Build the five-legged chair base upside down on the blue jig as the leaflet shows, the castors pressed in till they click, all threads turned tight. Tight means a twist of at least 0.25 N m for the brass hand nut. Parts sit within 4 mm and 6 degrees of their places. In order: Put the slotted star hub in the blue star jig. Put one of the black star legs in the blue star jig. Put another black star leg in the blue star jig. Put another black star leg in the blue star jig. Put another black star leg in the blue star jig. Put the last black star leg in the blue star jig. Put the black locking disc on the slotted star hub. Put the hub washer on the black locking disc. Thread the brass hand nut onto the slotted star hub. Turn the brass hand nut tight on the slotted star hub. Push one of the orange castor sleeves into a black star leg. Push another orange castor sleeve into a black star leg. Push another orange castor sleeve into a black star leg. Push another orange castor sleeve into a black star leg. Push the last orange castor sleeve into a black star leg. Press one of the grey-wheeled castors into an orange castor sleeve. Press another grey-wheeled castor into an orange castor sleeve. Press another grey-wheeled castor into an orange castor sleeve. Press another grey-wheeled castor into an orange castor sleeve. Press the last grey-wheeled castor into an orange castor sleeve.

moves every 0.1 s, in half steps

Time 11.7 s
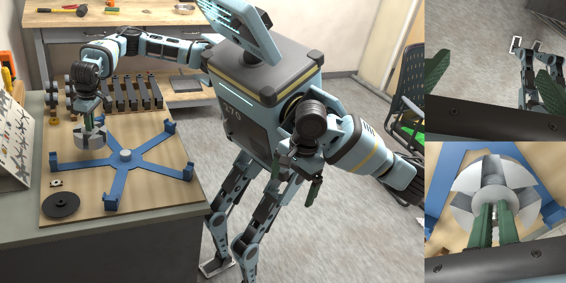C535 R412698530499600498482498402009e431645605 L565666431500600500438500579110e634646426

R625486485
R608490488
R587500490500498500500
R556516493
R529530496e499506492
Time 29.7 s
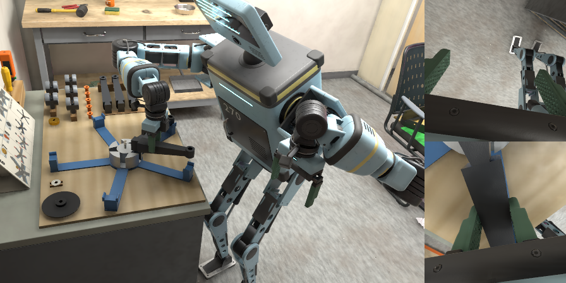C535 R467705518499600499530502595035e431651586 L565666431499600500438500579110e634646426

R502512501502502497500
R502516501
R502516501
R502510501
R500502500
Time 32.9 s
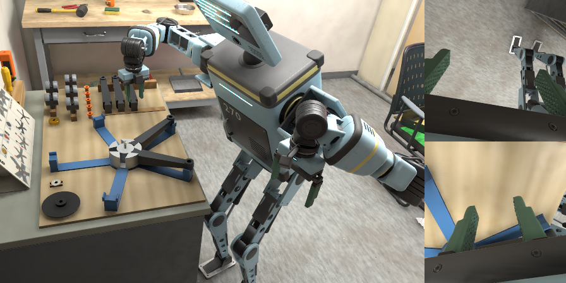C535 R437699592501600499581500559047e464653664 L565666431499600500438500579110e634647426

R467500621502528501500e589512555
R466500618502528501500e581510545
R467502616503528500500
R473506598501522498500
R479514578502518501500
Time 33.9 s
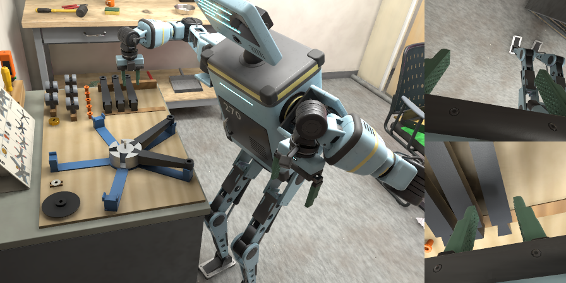C535 R427706631501600500595500532047e488655676 L565666431500600500438500579110e634646426

hold
hold
hold
R501518498e500508500
R500540497499500502500e504510501
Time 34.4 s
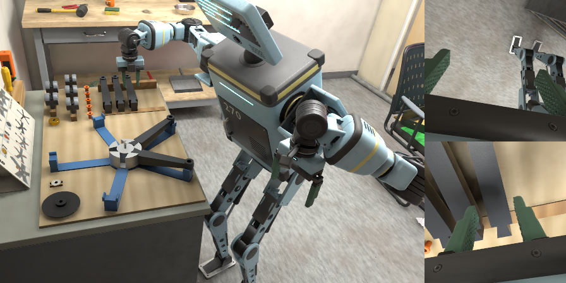C535 R427708630500600500595500532047e488655676 L565666431499600500438500579110e634646426

R498550499
R501552498
R501544498
R500538500
R500522500
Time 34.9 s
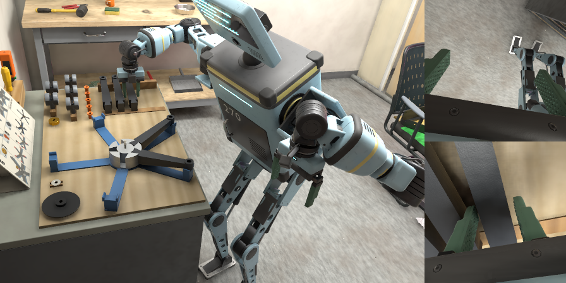C535 R427721630500600499595500531047e488655676 L565666431499600500438500579110e633647426

R500506500499500502500
hold
R500500500500500500460
R500500500500500500460
R500500500500500500464
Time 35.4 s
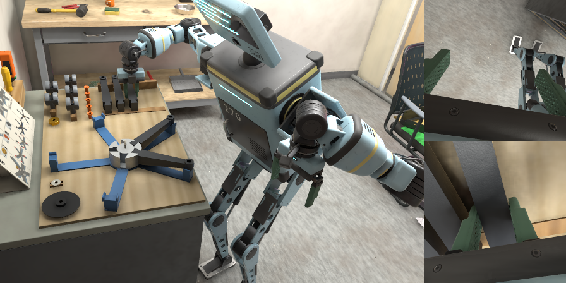C535 R427721630499600499595501531035e488655676 L565666431499600500438500579110e633647426

hold
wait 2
R500474500
R499448494e500504500
R498434474500498500500e486508495
R496434451500494500500
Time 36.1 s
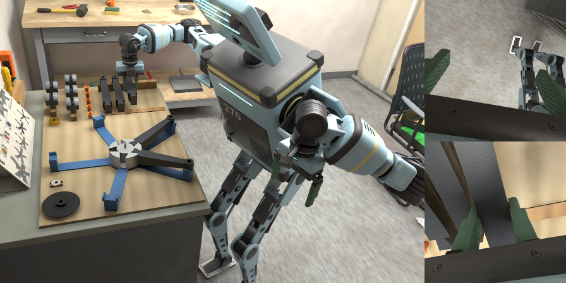C535 R427710626499600499595501533035e488656676 L565666431500600500438500579110e633646426

R494452418500490500500
R493472395500488500500
R492484382500486500500
R492488382500486500500
R495488379500486500500
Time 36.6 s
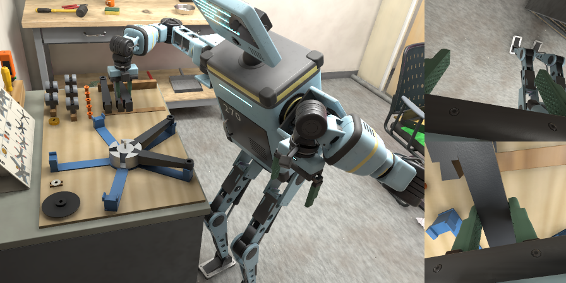C535 R425703597500600499590501544035e466654666 L565666431500600500438500579110e633647426

R495488379500488500500
R493486378499488502500e412488416
R493486381497486500500e422486409
R492486382499486502500e430486405
R495490389500488500500e440486404
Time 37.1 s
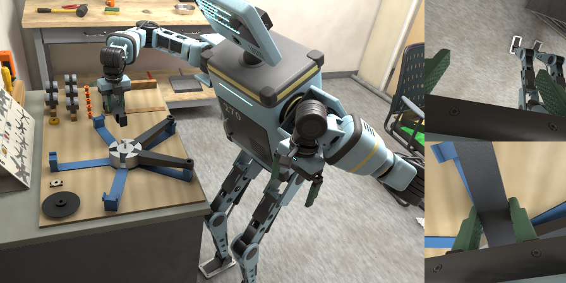C535 R423700564500600499584501555035e443651642 L565666431500600500438500579110e634646426

R495496406500490500500
R496508429500492500500
R498524457499494502500
R499532480
R501522496
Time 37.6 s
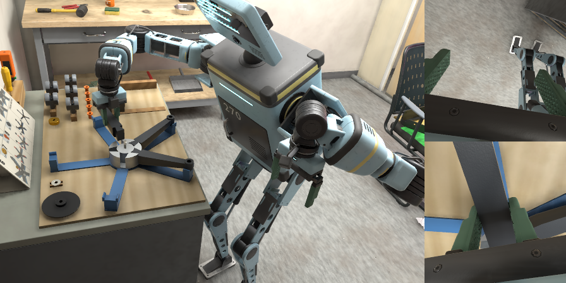C535 R423705550500600499581501559035e436651626 L565666431500600500438500579110e634646426

R500506500
hold
hold
R499506502501500498500
R498514503
R500516503
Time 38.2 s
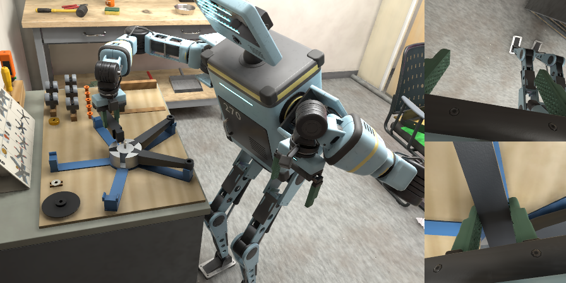C535 R422707550500600499581501559035e436652626 L565666431500600500438500579110e634646426

R502516501
R500510500
R500502500
hold
hold
R500520500
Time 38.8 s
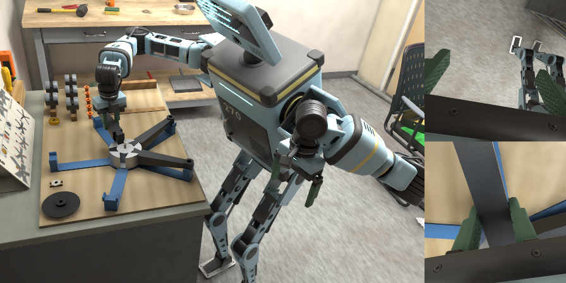C535 R422709550500600499581501559035e436653627 L565666431499600500438500579110e634646426

R501542498500500500512
R501548498
R501540498
R500524500
hold
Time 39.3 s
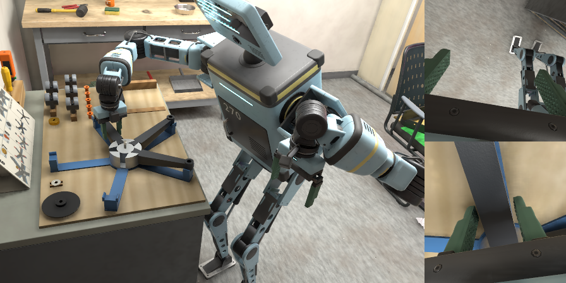C535 R423719550500600499581500559047e435657626 L565666431500600500438500579110e634646426

hold
hold
R500472500
R499444502
R499422509500502500500e504470512
R498418523500504500500e508468520
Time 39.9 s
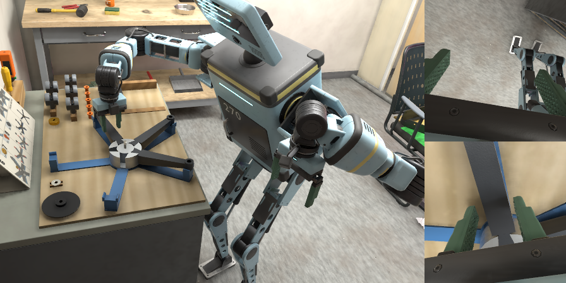C535 R422709551500600499581501559047e436653627 L565666431500600500438500579110e634646426

R495438553500506500500
R490466584500510497500
R486484607500512497500
R485496619501514498500
R487500620502514501500
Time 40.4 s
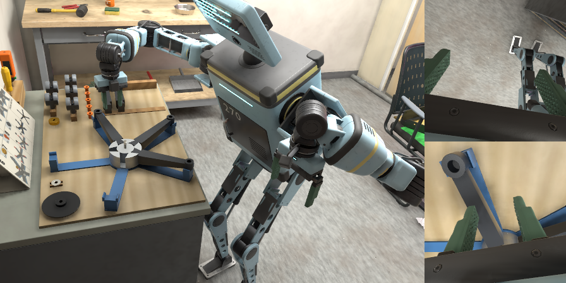C535 R420699574501600498586500551047e446652647 L565666431499600500438500579110e634646426

R487500620500514500500
R488500621501514498500
R487500620501514498500
R485500622500514500500
R486502617502514501500e564512548
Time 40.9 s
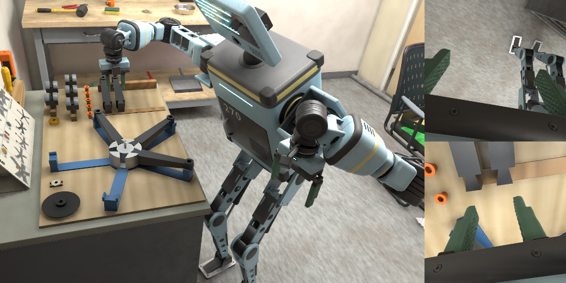C535 R416699608501600498592500539047e466653666 L565666431499600500438500579110e634646426

R489506600502512501500
R491514579501508498500
R493528551501506498500
R497534525
R499524509
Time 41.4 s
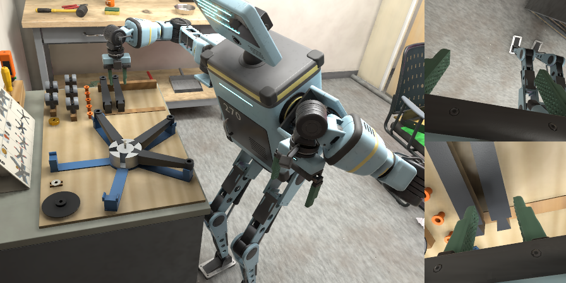C535 R414705626501600498595500532047e476655671 L565666431499600500438500579110e634646426

hold
hold
hold
hold
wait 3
R500518497
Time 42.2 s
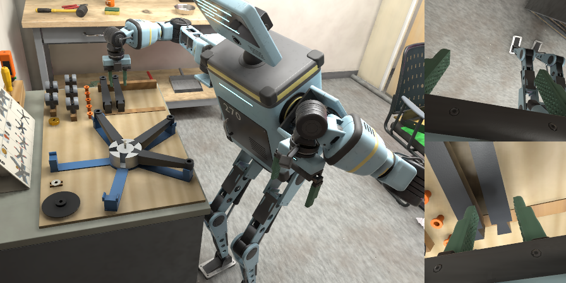C535 R414706626501600498595500532047e476655671 L565666431499600500438500579110e634646426

R500538497500500503500
R500552500
R502554501e500506500
R500546500
R500536500
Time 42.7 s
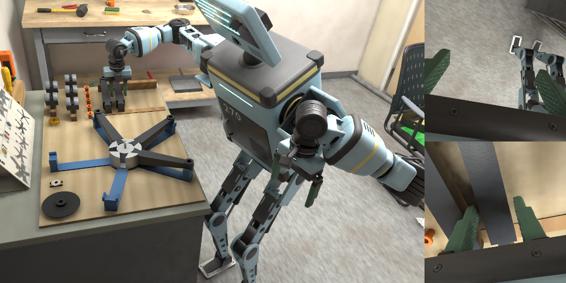C535 R413719626500600499595501532047e476655671 L565666431499600500438500579110e633647426

R500520500
hold
hold
R500500500500500500460
R500500500500500500460
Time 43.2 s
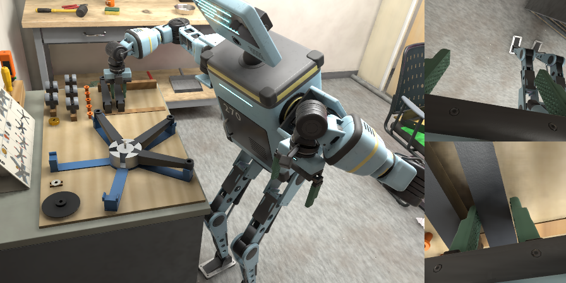C535 R414721626499600499595501532035e476655671 L565666431499600500438500579110e633646426

R500500500500500500462
hold
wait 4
R500474500
R501446496500498500500
R499430477500492500500
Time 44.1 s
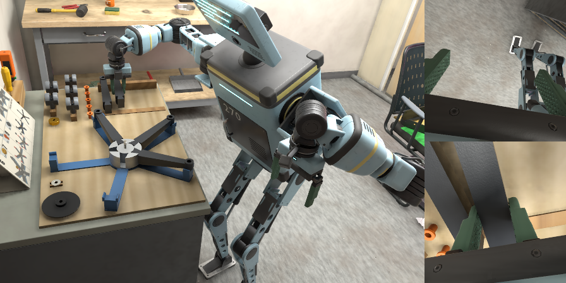C535 R414713625499600499594501533035e476655672 L565666431500600500438500579110e633647426

R499428453500482500500
R498450423500468500500
R497476396500456500500
R498490381500452500500
R498490377500450500500
